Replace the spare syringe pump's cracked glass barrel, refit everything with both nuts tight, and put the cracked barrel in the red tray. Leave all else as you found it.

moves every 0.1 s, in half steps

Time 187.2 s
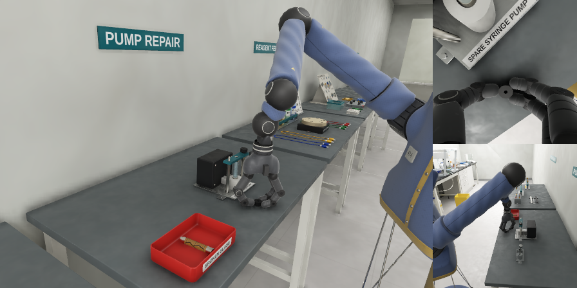C519 R539619455500600500598500519018t500478659i515517660m485518660e575477543

Rt500504497i500497498m500496498
Rt500508496i500496497m500494497
Rt500506497i500497498m500496498
Ri500496499m500495499
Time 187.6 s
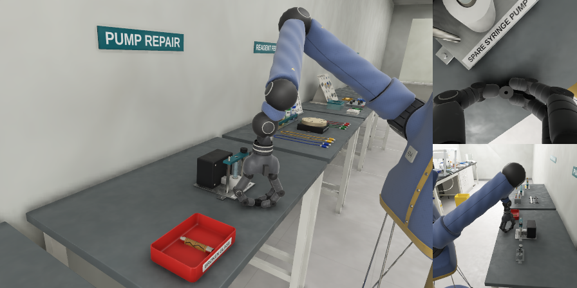C519 R539619455500600500598500519015t500480657i515517659m485517659e575477543

Rt500505499
hold
Rt500506498i500495498m500494497
R502496496m500493497
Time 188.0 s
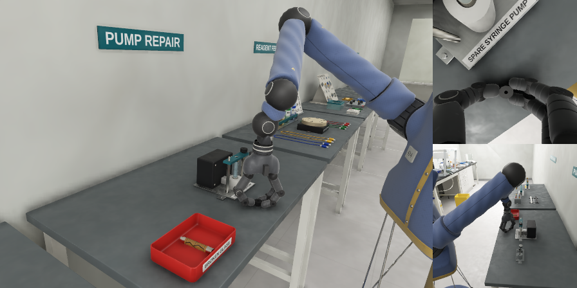C519 R539619455500600500598500519014t500480658i515516660m485517660e575477543

R502488496t500507497i500494498
R501474498
R500452500500496500500
R499434502500488500500m500493497e531462505
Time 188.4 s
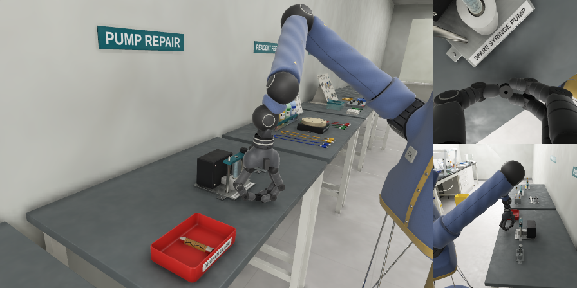C519 R539614455500600500598500520014t500480658i515516660m485517660e577474544

R490422508500462500500e540450503
R478420514500436500500t500508497i500494497e545446499
R473430516500420500500m500492497
R470440517500412500500t500508496m500492496
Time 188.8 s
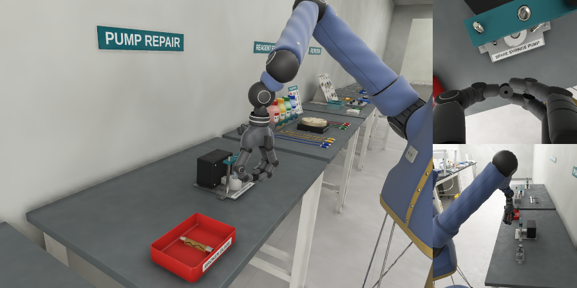C519 R534597458500600499578500563014t500480658i515516660m485517660e587463544

R471450520502412501500
R469454519502410501500e536460479
R471458520502408501500e535462476
R471460520502406501500e533466476
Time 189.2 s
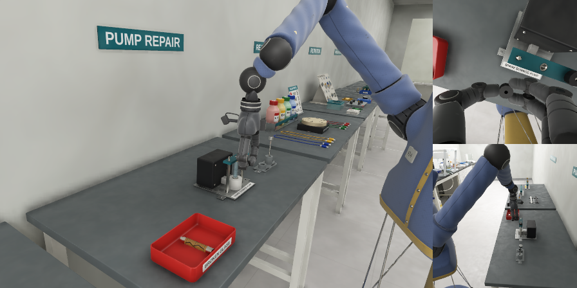C519 R528588463500600500522500598014t500480658i515516660m485517660e595454541

R471466520500408500500e529470476
R468468521500406500500
R468472521500406500500
R469476519502406501500
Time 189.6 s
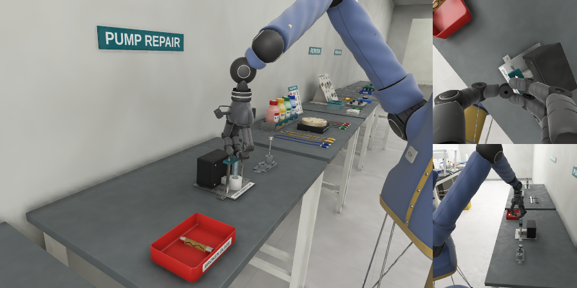C519 R522583467500600500463500593014t500480658i515516660m485517660e601447535

R472482518502414501500e503496488
R478492514499424502500e481518518
R484504510500448500500e473524525
R493512506500476500500
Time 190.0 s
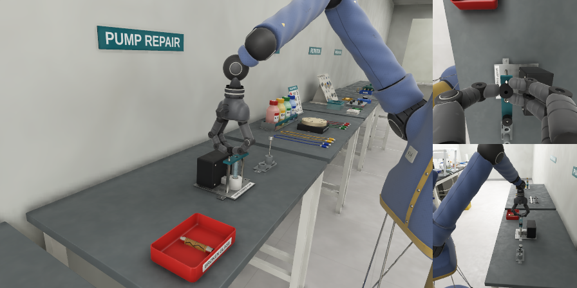C519 R517581471500600500421500561014t500480658i515516660m485517660e600448536

R499508497502492501500
hold
hold
hold
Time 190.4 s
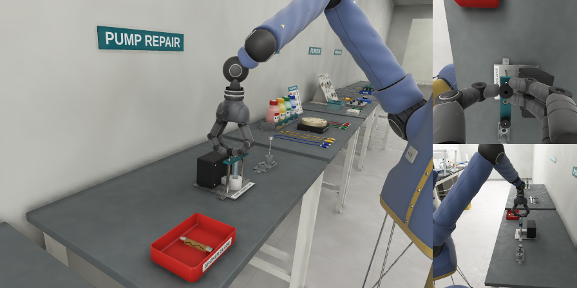C519 R516582471500600500419500558014t500480658i515516660m485517660e599449536

hold
hold
R501504498
R500510500
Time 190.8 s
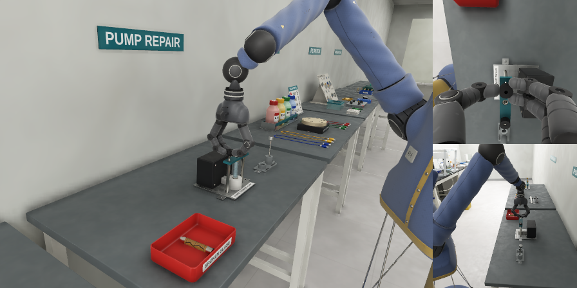C519 R516583471500600500419500559014t500480658i515516660m485517660e599449536

R500514500502500501500
R501516498
R503514497e484516506
R503512499e481520513
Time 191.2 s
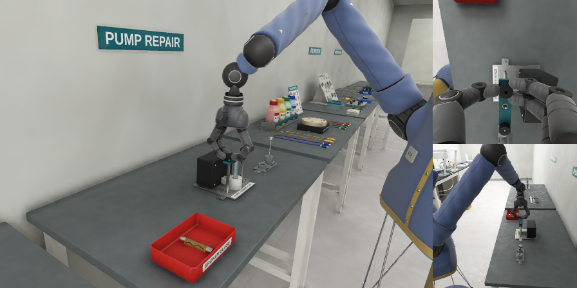C519 R516587471500600501419499559014t500480658i515516660m485517660e597451536

R501506498
hold
hold
R501500498498542499500t500513494i500490495m500488494e475530530
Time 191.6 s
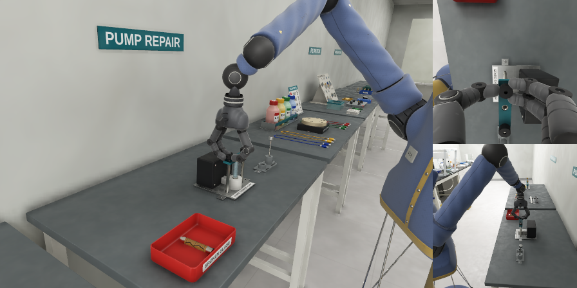C519 R516587471500600501419499559014t500480658i515516659m485517659e595452537

R502500496496584498500t500520489i500484491m500482490
R501500498496604498500
R501498498500604500500t500520489
R500498496500606500500
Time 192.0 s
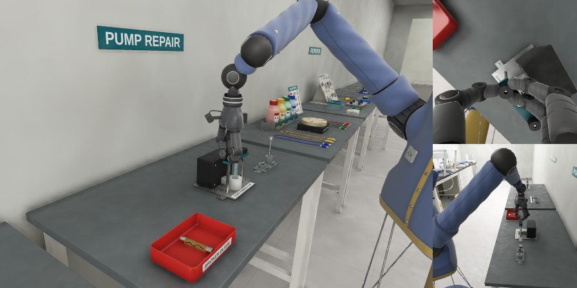C519 R516587471500600500482501598012t500481658i515514659m485516659e590460546

R499498497500606500500e474536523
R499498497500604500500
R499498497501604498500
R498498499501604498500e476534520
